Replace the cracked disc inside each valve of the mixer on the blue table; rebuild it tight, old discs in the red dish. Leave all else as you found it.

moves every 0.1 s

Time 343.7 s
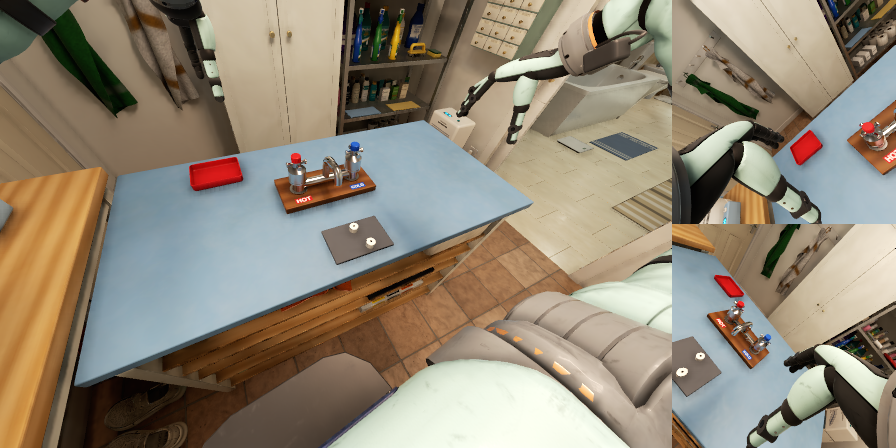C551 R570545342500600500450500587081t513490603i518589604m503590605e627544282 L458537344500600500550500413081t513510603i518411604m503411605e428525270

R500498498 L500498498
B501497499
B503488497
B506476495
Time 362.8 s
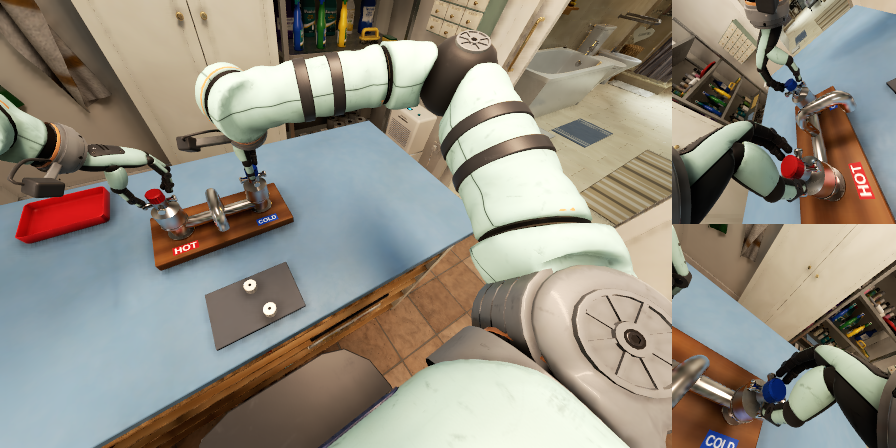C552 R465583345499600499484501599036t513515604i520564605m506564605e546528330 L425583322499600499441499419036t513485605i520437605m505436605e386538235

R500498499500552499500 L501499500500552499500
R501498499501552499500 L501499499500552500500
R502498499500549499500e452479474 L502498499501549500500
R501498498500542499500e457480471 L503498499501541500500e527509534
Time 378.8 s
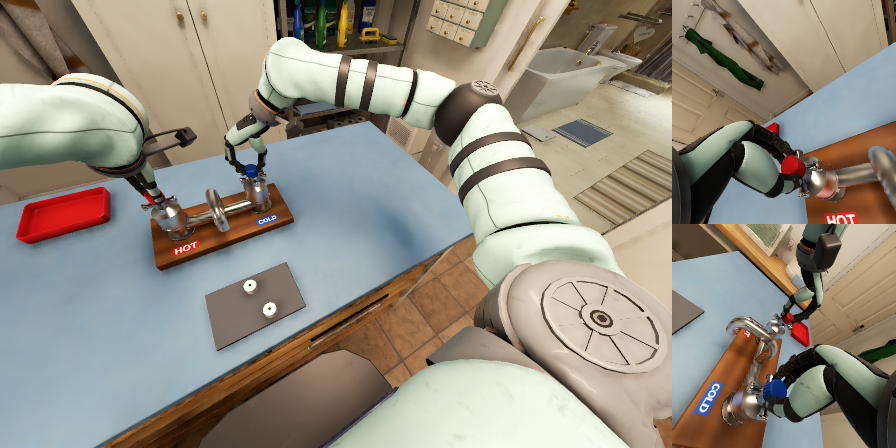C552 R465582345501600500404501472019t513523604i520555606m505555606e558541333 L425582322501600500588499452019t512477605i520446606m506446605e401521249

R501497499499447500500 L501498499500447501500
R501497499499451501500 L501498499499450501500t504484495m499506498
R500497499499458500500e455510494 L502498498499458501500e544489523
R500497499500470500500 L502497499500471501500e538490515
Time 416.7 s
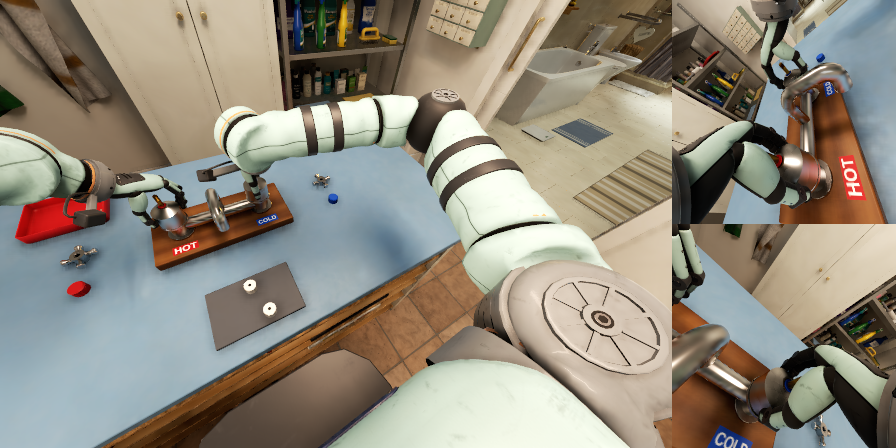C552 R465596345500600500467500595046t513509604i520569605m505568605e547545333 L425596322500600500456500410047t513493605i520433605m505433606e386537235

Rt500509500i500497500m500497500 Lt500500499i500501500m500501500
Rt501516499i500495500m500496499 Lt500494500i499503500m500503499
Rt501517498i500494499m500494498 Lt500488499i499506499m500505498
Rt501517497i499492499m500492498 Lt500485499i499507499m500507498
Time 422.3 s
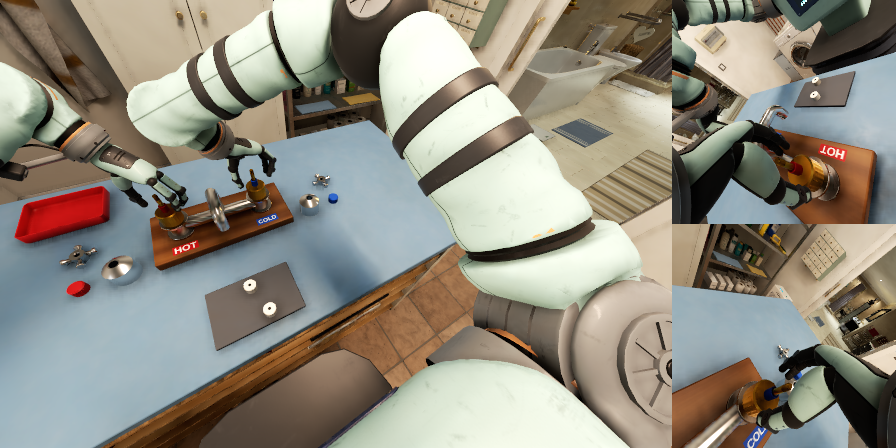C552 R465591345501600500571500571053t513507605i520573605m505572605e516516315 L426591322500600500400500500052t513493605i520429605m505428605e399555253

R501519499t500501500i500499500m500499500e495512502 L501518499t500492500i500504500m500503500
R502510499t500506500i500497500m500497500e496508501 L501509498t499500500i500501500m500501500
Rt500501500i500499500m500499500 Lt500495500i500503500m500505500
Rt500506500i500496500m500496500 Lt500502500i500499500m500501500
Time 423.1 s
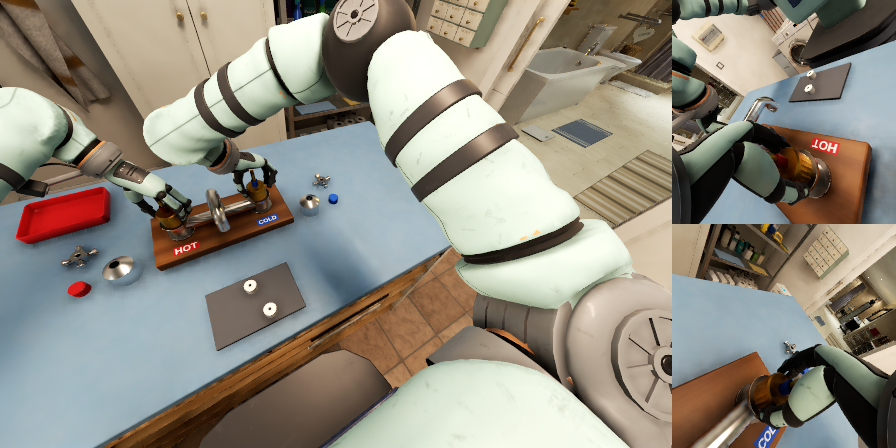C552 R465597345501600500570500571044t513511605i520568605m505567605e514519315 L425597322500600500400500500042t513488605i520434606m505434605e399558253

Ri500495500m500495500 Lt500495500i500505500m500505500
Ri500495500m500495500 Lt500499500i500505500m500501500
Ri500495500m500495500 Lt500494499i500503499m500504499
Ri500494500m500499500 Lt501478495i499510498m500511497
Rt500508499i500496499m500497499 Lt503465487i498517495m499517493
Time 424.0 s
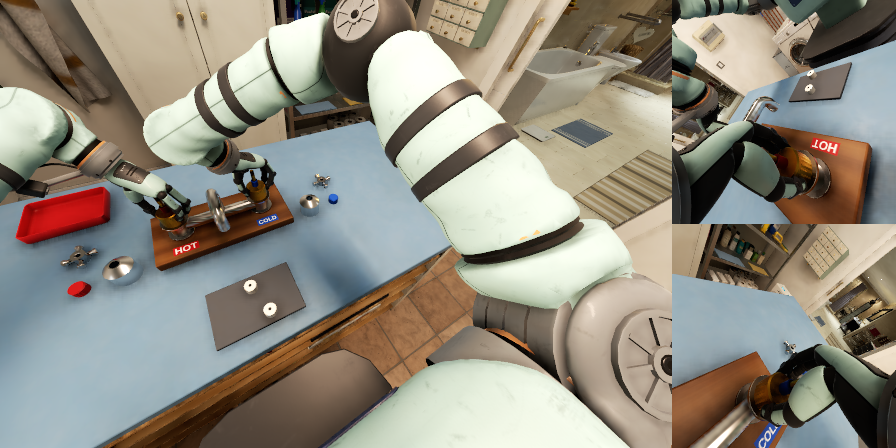C552 R465597345501600500570500571033t513514604i521560605m504560605e514519315 L426597322500600500400500499033t513484605i520438605m504438605e399558252

R501498499501485501500 L501498499500485500500i498515497
R500498499500481500500t501530491i498484496m500486495 L501498499500480500500t503468488i498516496m500517494
R500498499500479500500t499533489i498482495m500484494 L501499500500479500500t506464486i497517495m499519493
R500498499500478500500t498536487i498480494m500482493 L501498501500479500500t509461483i497519494m498521492
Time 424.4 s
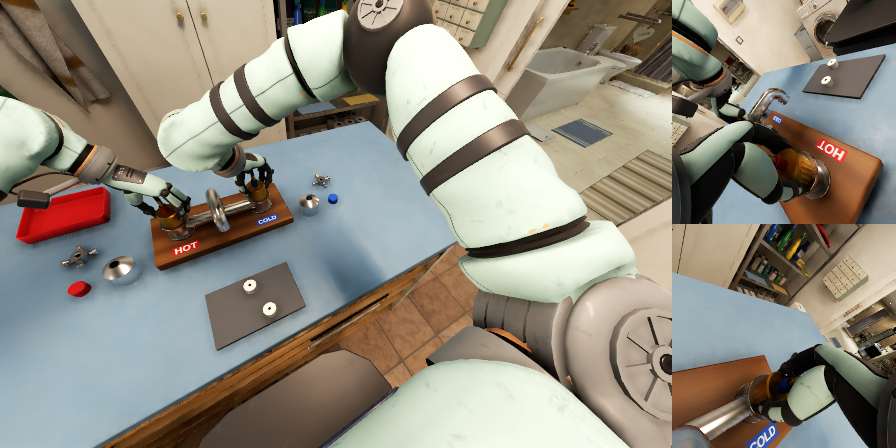C552 R465597345500600500549500587033t519515604i520561605m504560605e520518319 L426597322500600500404500473033t507484604i521440605m507437605e394559247

R500498500500478500500t495535487i498479493 L500498501500478500500t512461484
R499498500500480501500 L500498501500480500500
R499498499500483501500t493535487 L500498501500483500500t514461483
R499498499500490500500 L500498501500489500500
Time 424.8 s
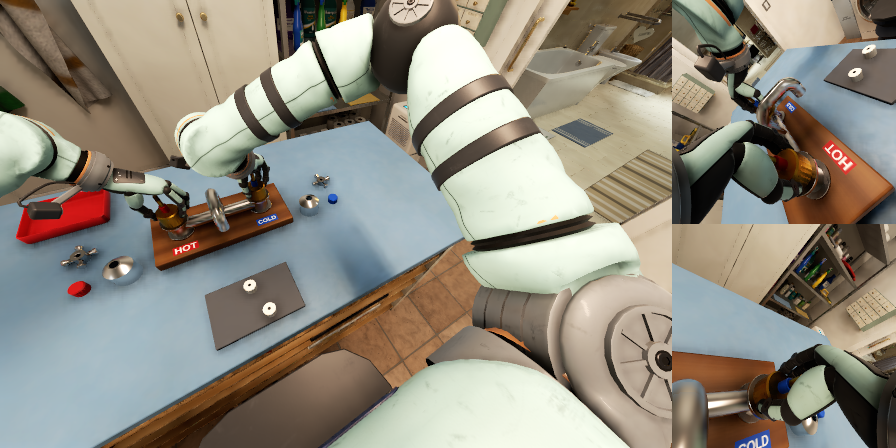C552 R465597345500600501522500597032t519515604i520561605m504559605e526518322 L425597322500600499415500447033t509484604i522440605m506438605e389559241

Rt493535487
hold
Rt496536486i497481494 Lt505464486i497518495m499517494
Lt504461483i497520494m499519492
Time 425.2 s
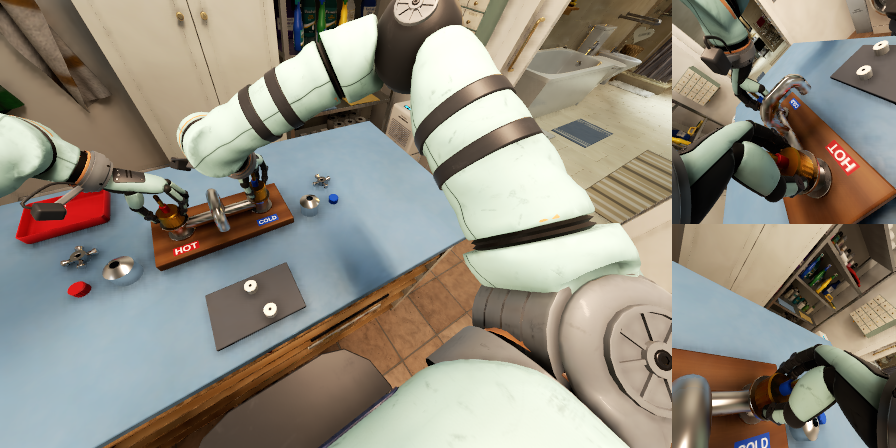C552 R465597345500600500520500598033t511515604i521560605m505561605e528518322 L426597322500600499417500444033t516484604i521438605m505439605e390559241

Lt503461483m500519492
Rt503535487m500480492 L502499498
Lt502464485i497519494m501517493
Lt501469490i497516496m500514495
Lt501466487i498518495m499516494
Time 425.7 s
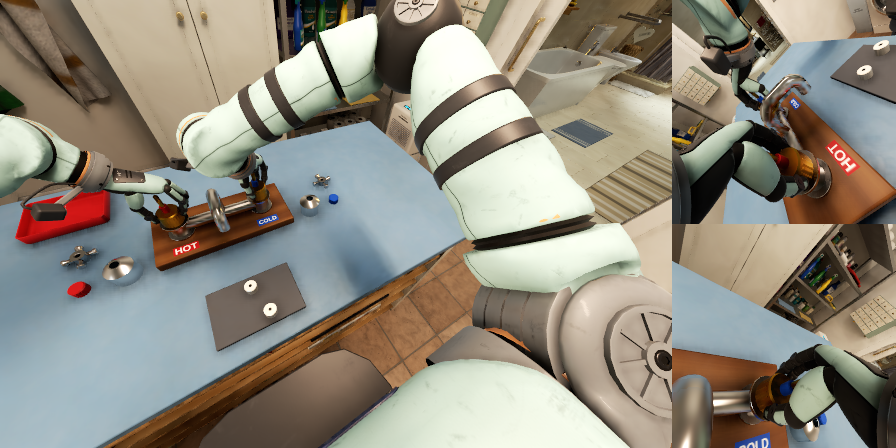C552 R465597345500600501519499598033t509515604i521560605m505561605e528518322 L426597322500600499417500444033t516484605i520438605m505439605e390559240

Rt505535487 Lt501462484i498520494m499518493
Lt502461483m500519492
R503498498500490500500t504530490i498485496m500484494 L502498498500490500500t501466487i498518495m501516494
R502498498500472500500t503526493i498487497m500486495 L502498498500472500500t500470490i498516496m501514495
R502498498499457500500t502523494i498488497m500487496 L502499498500457501500t500473492i498514497m500513496
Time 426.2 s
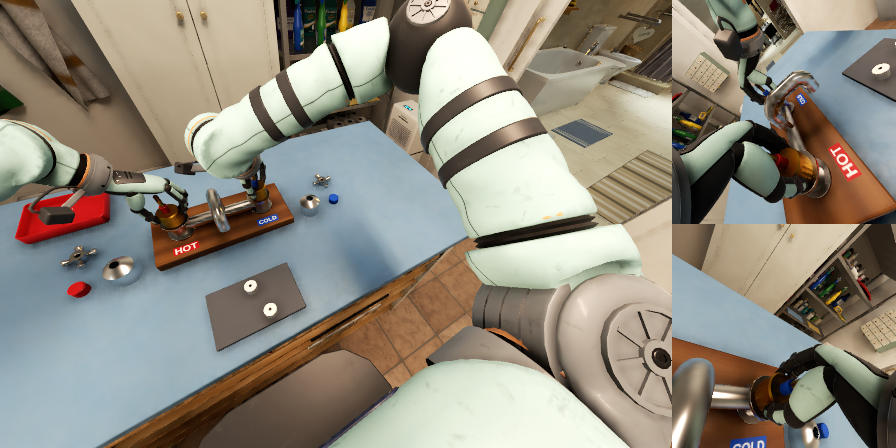C552 R465597345500600501500499600033t511515604i521560605m505562605e533519324 L426597322500600499430499428034t514484604i520438605m506438605e388557237

R502498499499448500500t502521495 L502499499500448501500t501475493i498513497m499513496
R503498499500444500500t502519496i497488497m500487496 L502498499500444500500t502476493i499512497m499512496
R503498499500443500500t502518496i497489497 L501498499501444500500t503477494i499511498
R503498499500445500500t501517496m501488496 L501498499501445501500t504478495m500512497
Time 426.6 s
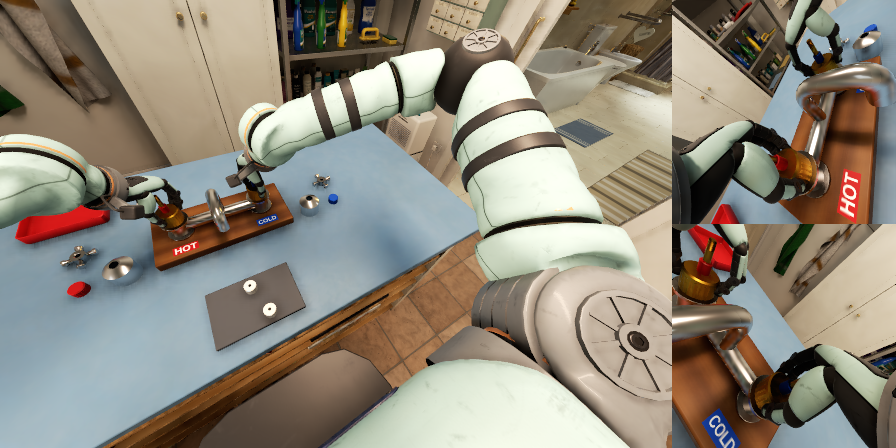C552 R465597345501600500426501568034t513515604i520561605m504562605e553528330 L426597322500600499504499400034t512484604i520438605m505437605e386549236

R503498499500449501500 L501498498500448501500t503479495m500511497
R502498499500451501500t499516497e513534506 L501498498500451500500
R502498500500448500500i499489498m500489497e503549507 L501499499500448501500t502480495
R503498500499445500500 L502498499500445501500
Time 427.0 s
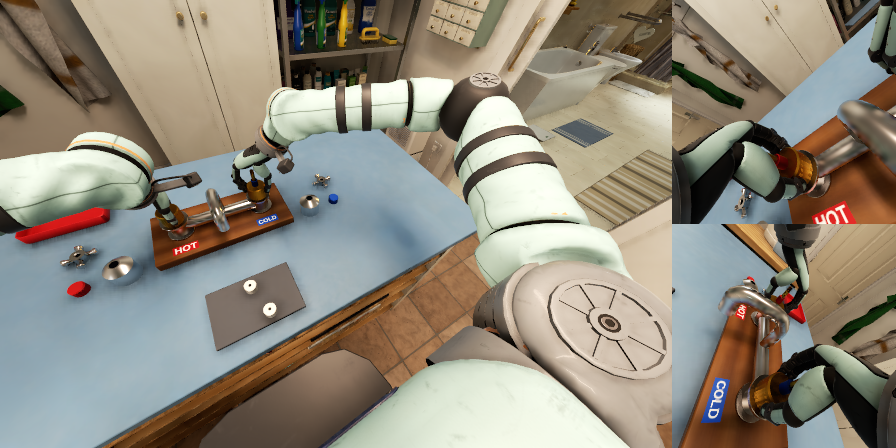C552 R465596345501600501400501496034t514514604i520561605m506562605e559541333 L426596322501600499574499433034t513484604i520438606m505437605e395541249

R502498500499443500500t498516497 L501498499500443501500i498511498
R502498500499445501500t498515497m500489496 L502499498499445501500e549469534
R502498500500452501500 L503500497498453501500t501480495e561453529
R502497500500462500500e459514494 L502499498499463501500e563455521
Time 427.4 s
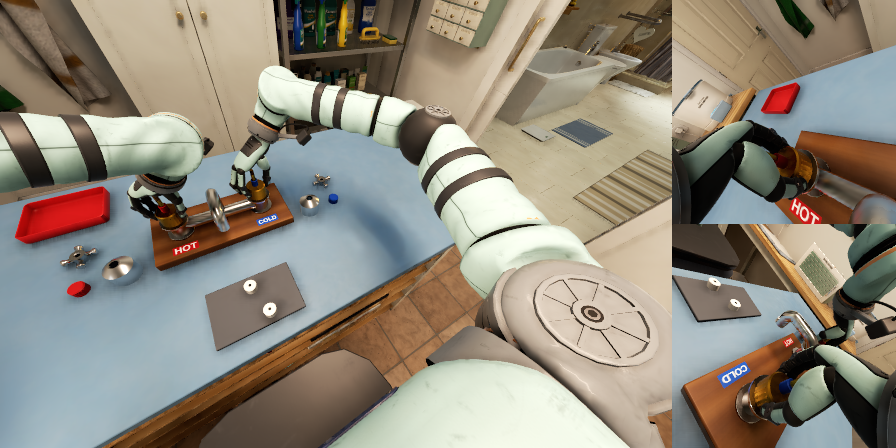C552 R465596344499600500433500425034t514515604i521562605m506562605e545551333 L426597322500600499600500506034t515484604i520437606m505437605e416525262

R502497500500479500500 L501497499501478501500e538478510
hold
R501498500501499499500
hold
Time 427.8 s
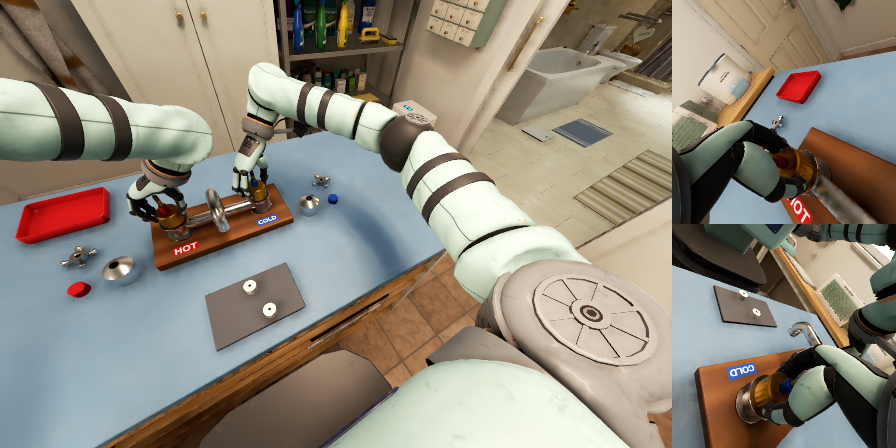C552 R465597344500600500449500414034t513515604i521562606m506563605e538554332 L426596322499600500597501525034t514484604i520437606m505437605e426519265

L501498499t499481496
Rt499510498i499492498m500492498 Lt499486497i499508498m500508498
Rt500503500i500498500m500497500e497505499 Lt500496500i500502500m500502500
Rt500499500i500501500m500501500 Lt501500500i500499500m500499500
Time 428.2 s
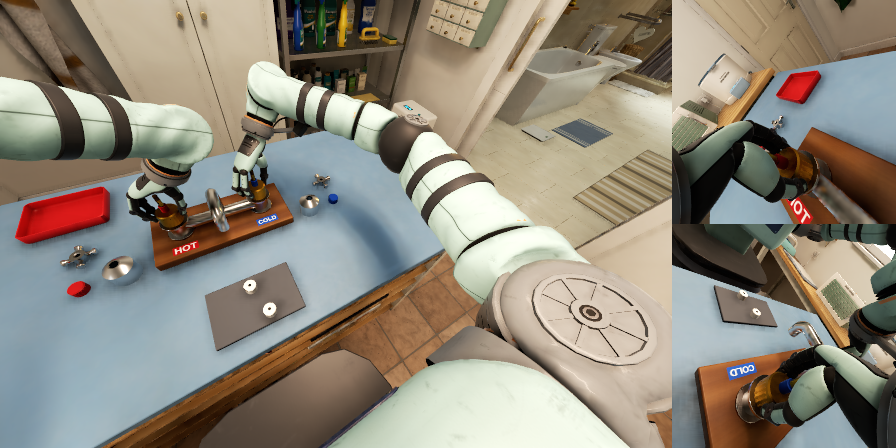C552 R465596344500600500449500414036t513514605i521562606m506563606e538554331 L426596322500600500597501525036t514485605i520437606m505437606e426519265

R502498500500501500500t500499500i500501500m500501500e497506499 L501498499500501499500t500501500i500498500m500499500
R502498500500505500500t500498500i499502500m500502500e501507500 L501498499500505499500t500501500i500498500m500498500
R501499499500519500500t500497500i499502500 L501499498500519500500t500502500i500498500m500498500
R501498499500534500500t500494500i499506500m500505500 L501499499500534500500t500506500i500495500m500494500
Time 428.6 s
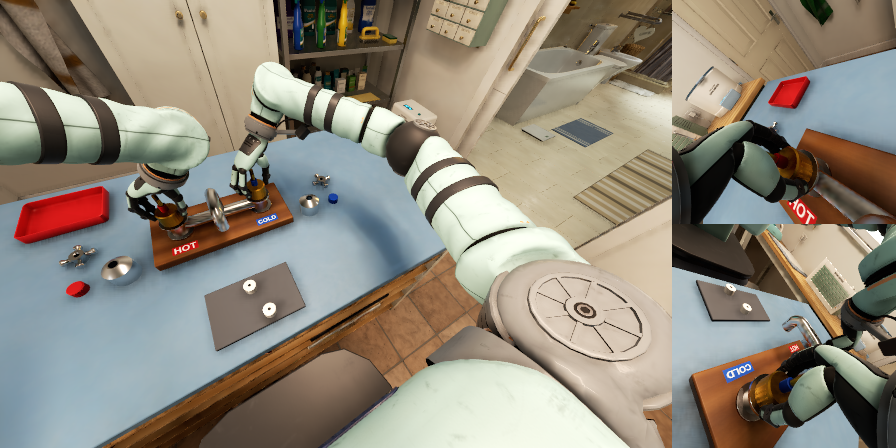C552 R465596344500600500432500427041t513512605i521566606m506566606e542556332 L426596322500600499600500504041t514487605i520433606m505434606e423518263

R501498499500545500500t499496500i499506499m500505499 L500498499500545500500t499505500
R501499499500551500500i499504499m500503499 L500498498500550499500i500497500m500497500
R500499498500553500500i500501500 L500499498501552499500t499501500
R499499497500553501500i500499500 L499499498501552499500e457515469
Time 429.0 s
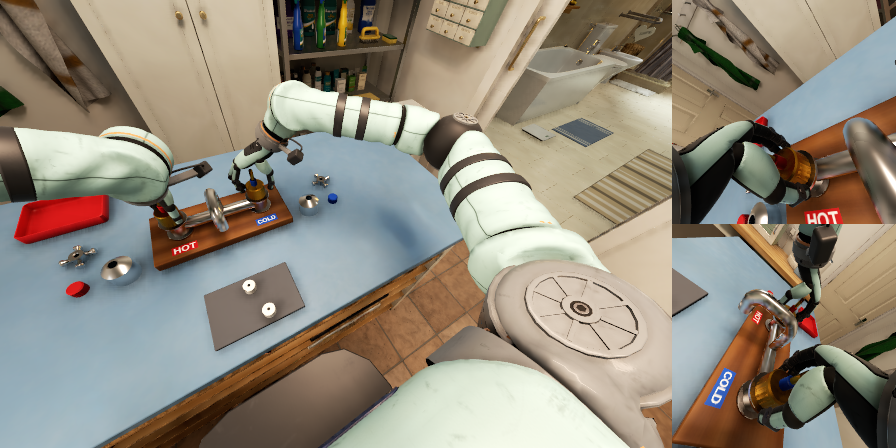C552 R465596345501600501400501495049t513509605i520571605m506570605e558553333 L426596322500600499575500434049t513491605i520430606m505430606e405520253

R499498498500552501500 L499499498500552499500t499500500
R500498499500552501500 L499499499500552499500i500501500
R500499499500551501500 L499499499500551499500
R500498499500550501500 L499499499500550499500
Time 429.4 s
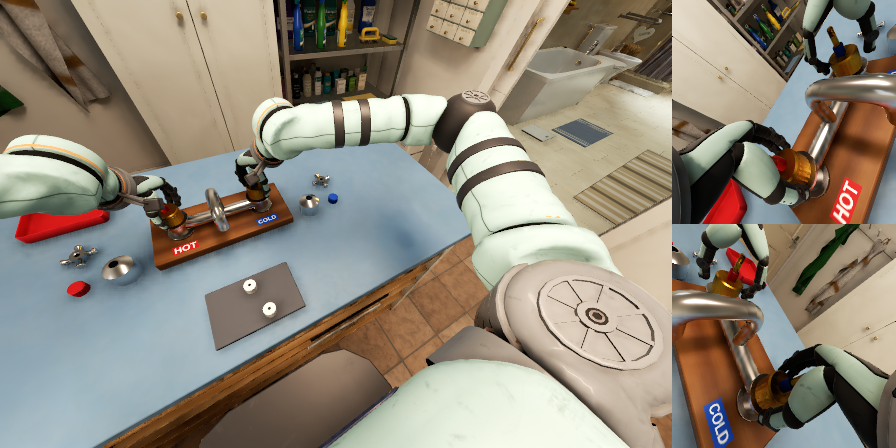C552 R465596345500600500425500567049t513508605i520570605m506570605e558544333 L426596322499600498506498400049t513491605i520431606m505430606e391528240

R500498500500550500500 L499500499500549499500
R500498500500549500500 L499499500501548499500e489534494
R500499499500550499500 L500499500501549498500
R500499499500552499500e450475488 L500499500500551498500
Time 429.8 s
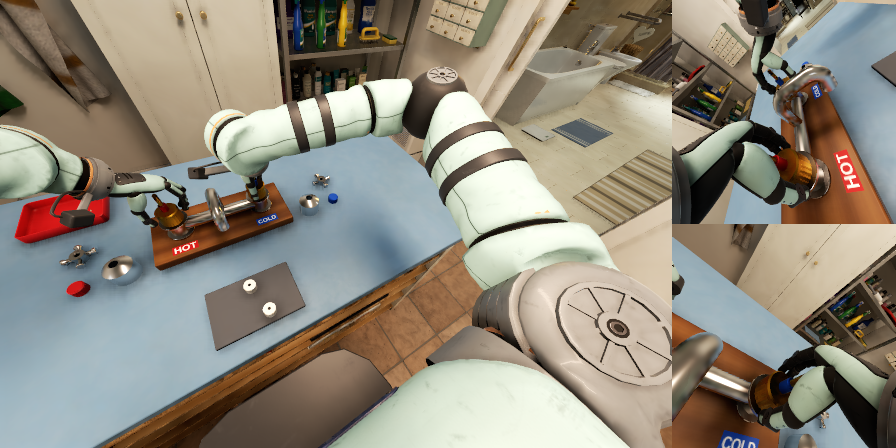C552 R465596345499600499492501600049t513508605i520570605m506570605e543538332 L426596322499600499436499423049t513491605i520431606m505430606e387540236

R501498499500553499500 L500499500500553499500
R501498499500552499500 L501499499500552499500
R501499498500546498500e451471471 L503498499500546500500
R502498498500537499500e451462462 L503498499500538500500e528518531
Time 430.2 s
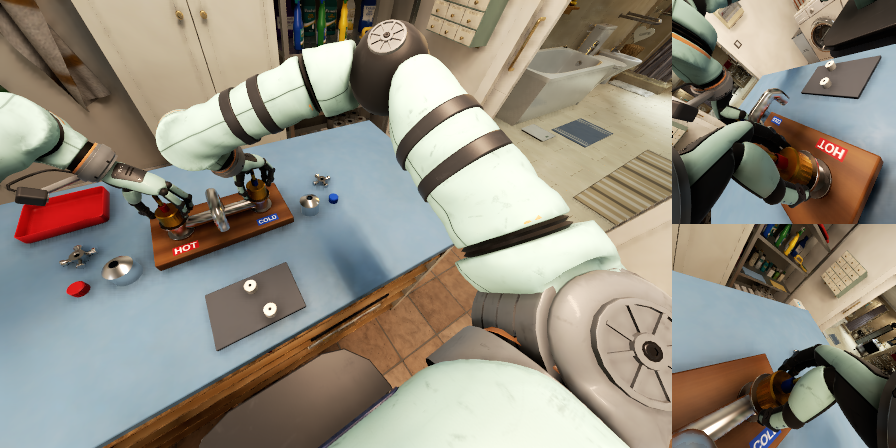C552 R465597344500600500561500580049t513508605i520570605m506570605e522526322 L426596322500600500401500486049t513491605i520431606m505430606e394550248

R501495499501523500500e467475471 L502498498500523500500
Re486494488 L501500498500508501500
R501497500500501500500
hold
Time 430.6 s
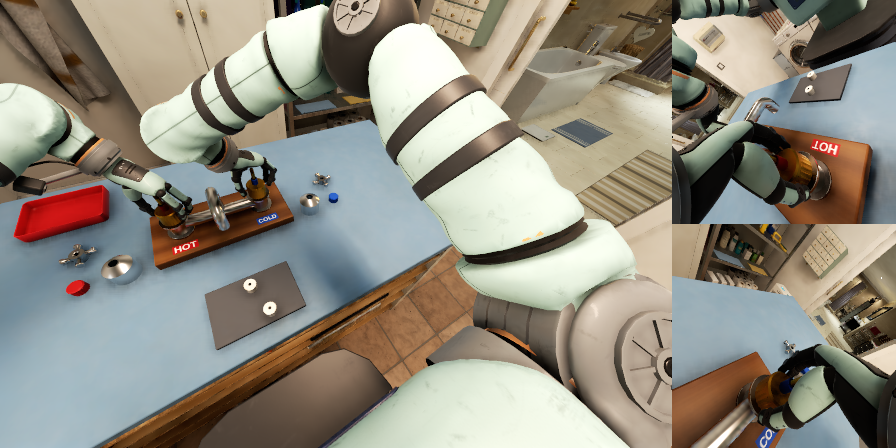C552 R465595345500600501571500571049t513508605i520570605m506570605e514518315 L426596322501600500400501500049t513491605i520431606m505430606e398553253

hold
hold
R502499498
hold
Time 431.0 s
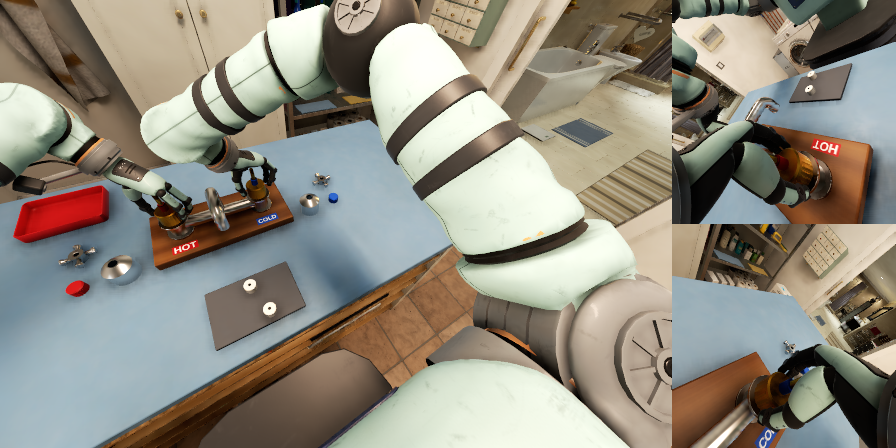C552 R465596344500600500571500571049t513508605i520570605m506570605e514517315 L426596322500600500400500500049t513491605i520431606m505430606e398553252

R502499499
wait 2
Rt500502500i500498500m500499500 Lt500499500i500501500m501502500
Rt500505500i500495500m500495500 Lt500495500i500504500m501505500
Lm500506500
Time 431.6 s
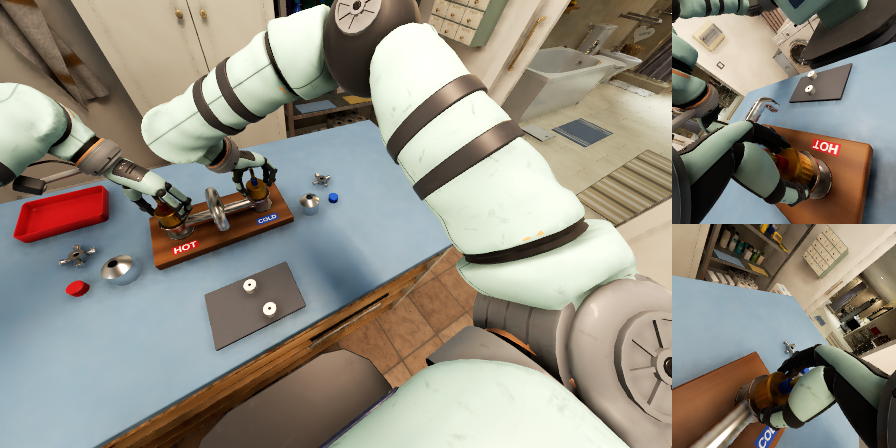C552 R465596344500600500571500571043t513511605i520567605m506567605e514517315 L426596322500600500400500500044t513489605i520433606m506433606e398553252

Rt500505500i500495500m500495500 Lt500495500i500505500m500506500
Rt500504500i500495500m500495500 Lt500496500i500505500m500506500
Rt500499500m500496500 Lt500499500i500506500m500506500
Ri500501500m500496500 Li500502500m500502499
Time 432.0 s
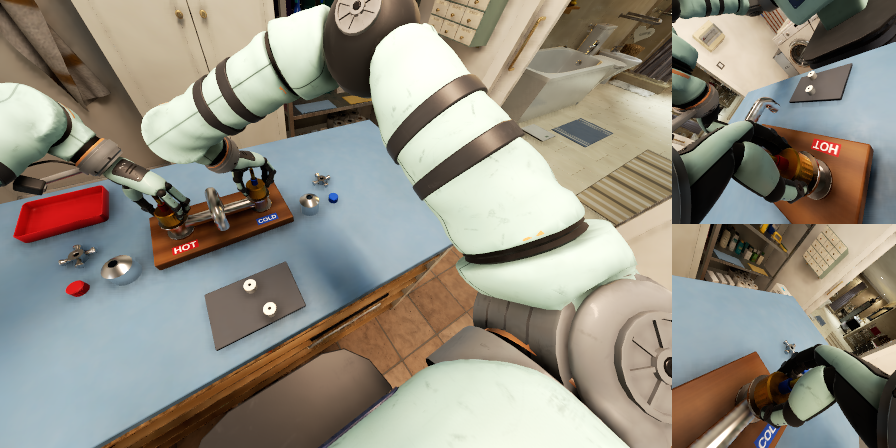C552 R465596344500600500571500571038t513512605i520563605m506562605e514517315 L426596322500600500400500500038t513487605i520437606m505437606e398553252

Rt500503500i500499500m499500500 Lt500493499i499503499m500504498
Rt501511499i500497500m500498500 Lt501486498i499505499m500506498
Rt501513498i499495499m500497499 Lt501483497i499507499m500508498
R501499499500499500500t501510498m500497499 L501498499500499500500t501485497i499508499
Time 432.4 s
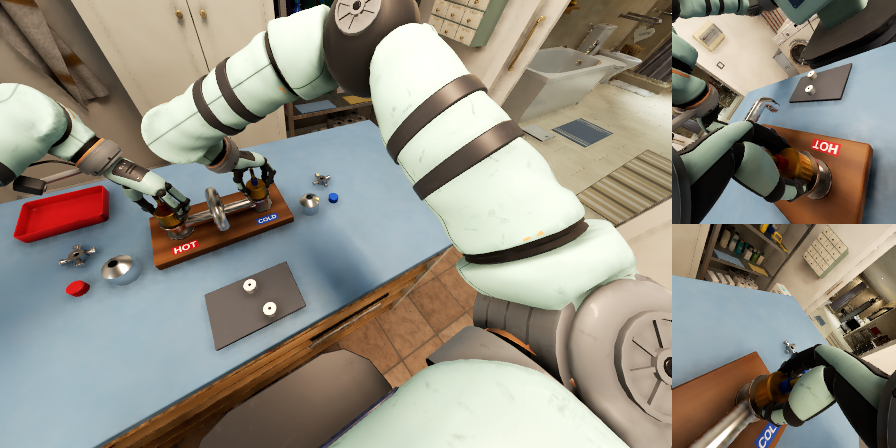C552 R465596344500600500571500571036t513514605i520563605m505562605e514517315 L426596322500600500400500499035t513485605i520437606m505437606e398553252

R501499500500487500500t501510498m500496498 L501498499500486500500t501485497i499509498m500509497
R501498500500470500500m500496499 L501499499500469501500
R501498499500457500500t501511498i500495499 L501498499500457501500
R501498499500451500500t500513498i500494499m500495499 L501498499501451500500
